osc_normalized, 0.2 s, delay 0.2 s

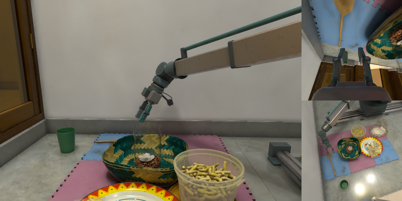R 766 666 147, -14 50 -86, -91 -40 -8, 36. Camera -208 555 450, 97 6 -23, 6 -100 -1

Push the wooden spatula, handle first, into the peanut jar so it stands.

[0.075, 0.017, -0.139, 0.048, 0.047, -0.121, 0.24]
